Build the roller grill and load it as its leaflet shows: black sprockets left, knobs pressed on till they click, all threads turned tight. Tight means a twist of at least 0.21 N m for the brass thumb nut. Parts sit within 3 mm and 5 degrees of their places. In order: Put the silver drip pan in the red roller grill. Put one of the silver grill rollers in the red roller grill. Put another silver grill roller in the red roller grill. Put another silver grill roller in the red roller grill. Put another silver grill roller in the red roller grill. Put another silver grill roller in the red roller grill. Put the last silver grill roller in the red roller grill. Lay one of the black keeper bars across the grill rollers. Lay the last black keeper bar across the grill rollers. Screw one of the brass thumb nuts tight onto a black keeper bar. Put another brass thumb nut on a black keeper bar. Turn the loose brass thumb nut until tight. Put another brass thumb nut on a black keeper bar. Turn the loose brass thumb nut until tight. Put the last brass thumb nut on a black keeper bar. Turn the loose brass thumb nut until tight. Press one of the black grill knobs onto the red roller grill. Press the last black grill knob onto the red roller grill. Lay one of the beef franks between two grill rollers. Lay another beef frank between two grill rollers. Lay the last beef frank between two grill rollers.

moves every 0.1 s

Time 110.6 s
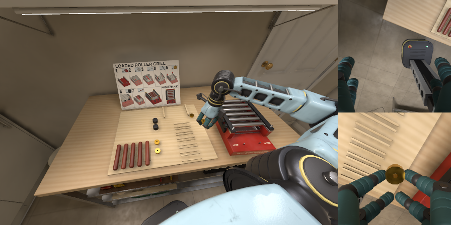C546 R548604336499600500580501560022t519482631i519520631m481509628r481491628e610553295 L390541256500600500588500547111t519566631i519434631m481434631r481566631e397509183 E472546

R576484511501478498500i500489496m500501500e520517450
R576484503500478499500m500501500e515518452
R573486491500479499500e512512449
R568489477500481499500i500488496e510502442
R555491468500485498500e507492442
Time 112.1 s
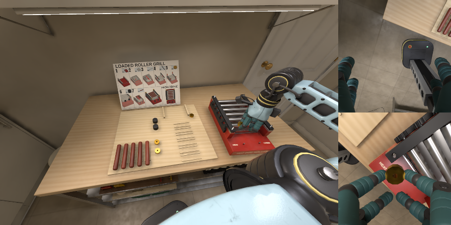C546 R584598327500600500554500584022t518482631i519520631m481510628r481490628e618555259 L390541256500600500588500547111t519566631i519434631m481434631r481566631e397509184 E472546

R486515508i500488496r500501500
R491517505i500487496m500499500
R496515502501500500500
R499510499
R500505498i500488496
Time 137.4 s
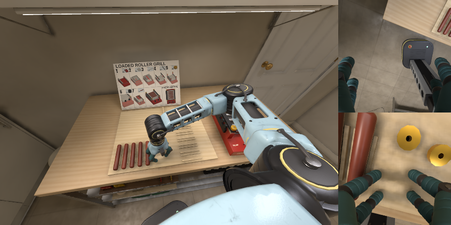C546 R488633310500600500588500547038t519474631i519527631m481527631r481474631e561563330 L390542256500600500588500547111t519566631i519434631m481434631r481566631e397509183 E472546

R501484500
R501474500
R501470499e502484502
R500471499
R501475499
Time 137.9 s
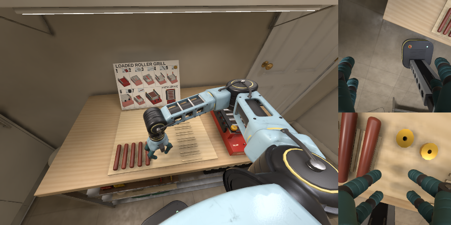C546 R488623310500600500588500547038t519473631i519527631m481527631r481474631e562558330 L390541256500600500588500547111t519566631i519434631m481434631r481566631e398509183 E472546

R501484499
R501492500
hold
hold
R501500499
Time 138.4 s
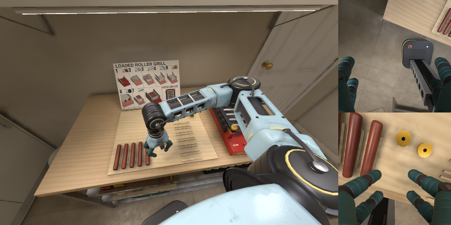C546 R488619310500600500588500547038t519473631i519527631m481527631r481474631e562556330 L390541256500600500588500547111t519566631i519434631m481434631r481566631e398509183 E472546

R502500500
R506499506499496500500
R513498514499492500500
R521496524500487500500
R526496530500484500500
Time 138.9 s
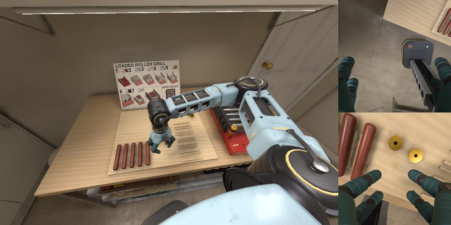C546 R493618316500600500583500556038t519473631i519527631m481527631r481474631e567556329 L390541256500600500588500547111t519566631i519434631m481434631r481566631e398509183 E472546

R525496530500484500500
R520497524500486500500
R512498514
hold
R502499501
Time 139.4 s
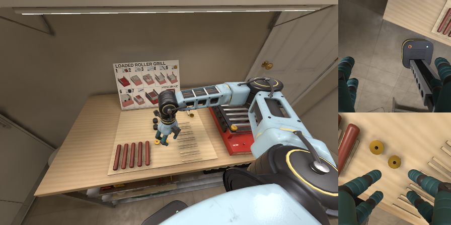C546 R499618324500600499574500568038t519473631i519527631m481527631r481474631e575555326 L390541256500600500588500547111t519566631i519434631m481434631r481566631e397509183 E472546

hold
hold
R500512499501499500500
R500524499
R501532499
R501531499
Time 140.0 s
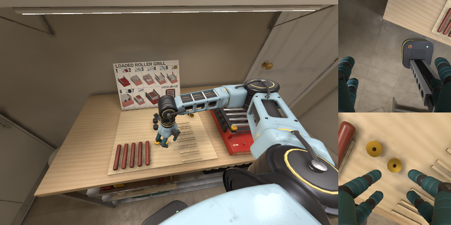C546 R499624324501600500573500568038t519473631i519527631m481527631r481474631e574557327 L390541256500600500588500547111t519566631i519434631m481434631r481566631e397509183 E472546

R501527499
R501523499
R501514499
R501507499
hold
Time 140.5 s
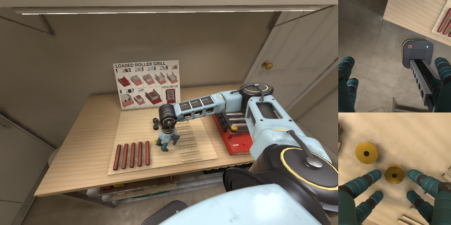C546 R499633323500600500573500568038t519473631i519527631m481527631r481474631e573561326 L390541256500600500588500547111t519566631i519434631m481434631r481566631e397509183 E472546

hold
Rt500505500i500494500m500495500r500504500
Ri500490500m500490500
Rt500505500i500493500m500494500r500504500
Rt500505500i500495500m500496500r500504500
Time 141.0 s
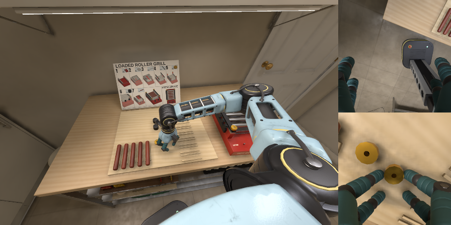C546 R499633324500600500573500568026t519478631i519520631m481520631r481478631e574561326 L390541256500600500588500547111t519566631i519434631m481434631r481566631e398509183 E472546

Rt500505500i500496500m500497500r500504500
Rt500503500i500499500r500504500
Rt500501499i500498499m500499500r500501500
Rt500506498i500491497m500493498r500507498
Rt500511496i500483494m500486495r500513495
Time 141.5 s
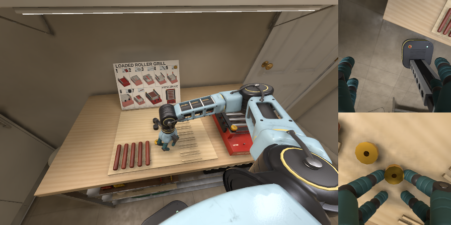C546 R499633324500600500573500568023t519480631i519519631m481515630r481483630e574561326 L390541256500600500588500547111t519566631i519434631m481434631r481566631e397509183 E472546

Rt500514495i500480492m500483492r500517493
R501498499m500487494
R501489499t500513496i500479492r500508497
R503478500m500495498r500505498e504487500
R513468505i500480492e517485495
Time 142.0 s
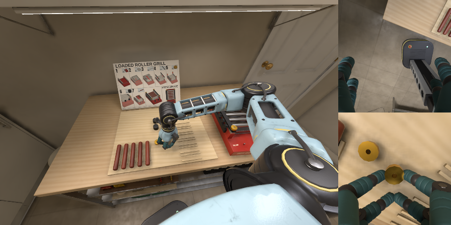C546 R500628324500600500573500568021t519481631i519518631m481506626r481493626e574559326 L390541256500600500588500547111t519566631i519434631m481434631r481566631e398509183 E472546

R527464509e531484488
R545464512t500511496i500482493m500496499r500504499e546485478
R559467512500500500500i500483493m500497499r500503499
R568469511t500510497i500483494m500498499r500502499
R571471510i500484494m500498499r500502499
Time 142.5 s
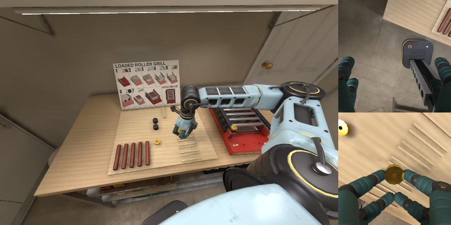C546 R521614329499600501573500568021t519481631i519518631m481506627r481493627e593553315 L390541256500600500588500547111t519566631i519434631m481434631r481566631e397509183 E472546

R572473508r500501499
R572475507i500485495m500499500r500501500
R573476506t500509498
R573477505
R574478504r500501500e523506440
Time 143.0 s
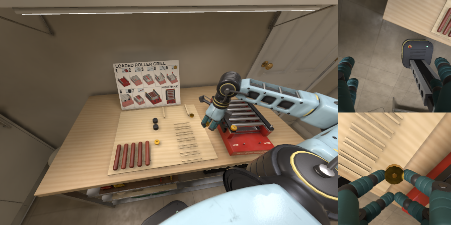C546 R552603332499600501573500568022t519481631i519518631m481506627r481492627e613552289 L390541256500600500588500547111t519566631i519434631m481434631r481566631e397509183 E472546

R574479504t500508497i500486495m500501500r500499500
R575480503t500507498i500488496m500502501r500498501
R575481503t500506498i500490497m500503501r500497501
R575482501500501499500
R576483500e503493466
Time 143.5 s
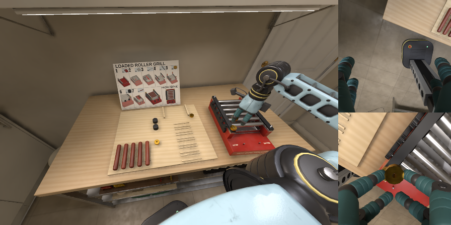C546 R583595334499600500573501568022t519481631i519519631m481509628r481490628e618554268 L390542256500600500588500547111t519566631i519434631m481434631r481566631e397509184 E472546

R576485499e500484470
R577486498t500507498i500488496r500501500e500485476
R577489496m500499500
R576493494
R573501489
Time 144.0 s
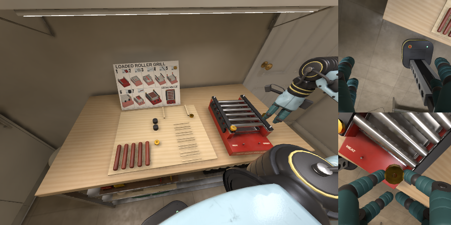C546 R616591332498600500574501568022t519481631i519519631m481508628r481490628e618551258 L390542256500600500588500547111t519566631i519434631m481434631r481566631e397509184 E472546

R566508485e499501489
R549515482
R530518483
R514514487t500506498i500489496m500501500r500498500
R505507493500500499500i500490496
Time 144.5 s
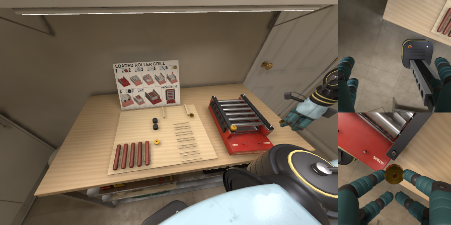C546 R632597326499600500574500568022t519481631i519518631m481508628r481490628e617551252 L390541256500600500588500547111t519566631i519434631m481434631r481566631e397509184 E472546

Rm500502500
Ri500489496m500501500r500501500
Rt500508497i500486495m500497499r500503499
Rt500510497i500484494m500495498r500505498
hold
hold
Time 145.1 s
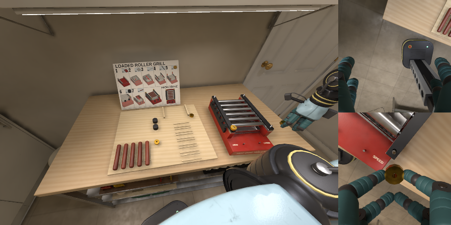C546 R632597326499600500574500568021t519481631i519518631m481506627r481492627e617551252 L390541256500600500588500547111t519566631i519434631m481434631r481566631e397509184 E472546

R499499499t500509498i500485495
Rt500508498m500499500r500501500
Ri500486495
Ri500487496m500501501r500499501
Rt500507498i500488496m500502501r500498501
Rt500506498i500489497r500498501
R496500503t500505498i500490497m500503501r500497501
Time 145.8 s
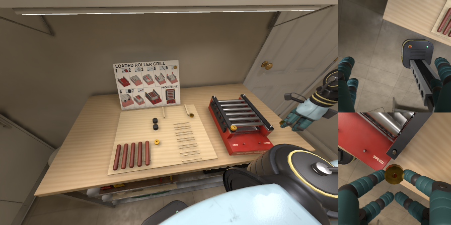C546 R632597326499600500574500568022t519481631i519518631m481508628r481491628e617551251 L390541256500600500588500547111t519566631i519434631m481434631r481566631e397509184 E472546

R490503509i500491497m500503501r500497501
R487509513
R488514512t500507498i500488496m500499500r500501500
R492517507t500509498i500486495m500496499r500504499
R496515503t500509497i500485494m500495498r500505498
